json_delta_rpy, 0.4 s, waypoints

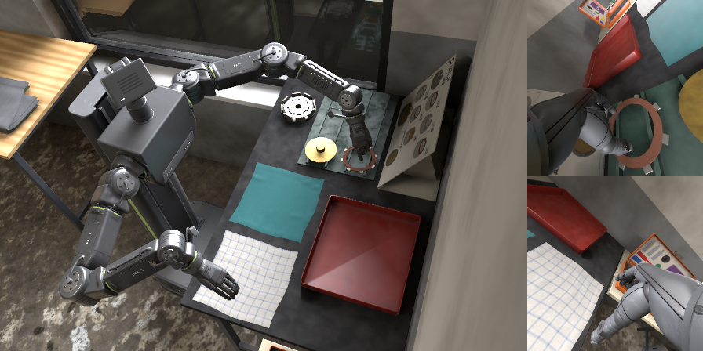R 460 -332 173, 0 0 -100, 100 0 0, 81, tips 13 -10 103, 18 89 104, 3 90 105, -11 90 102, -24 88 86. L 645 312 55, 12 7 -99, -53 85 0, 33, tips 13 -8 105, 12 -71 106, 5 -37 63, -8 -34 56, -18 -33 50. Base. Camera 949 -679 1422, -35 47 -81, 90 42 -14

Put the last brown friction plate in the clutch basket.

{"right": {"position": {"x": 0.3, "y": 0.0, "z": -0.1}}, "left": {"position": {"x": 0.3, "y": -2.9, "z": -26.9}, "rotation": {"roll": 0.0, "pitch": -0.5, "yaw": 0.0}, "thumb": {"thumb_x": 0.0, "thumb_y": 0.6, "thumb_z": 0.0}, "index": {"index_x": 0.0, "index_y": -0.2, "index_z": 0.0}, "middle": {"middle_x": 0.0, "middle_y": 0.0, "middle_z": -0.3}, "ring": {"ring_x": 0.0, "ring_y": 0.0, "ring_z": 0.3}, "little": {"little_x": 0.1, "little_y": 0.0, "little_z": 0.1}}}
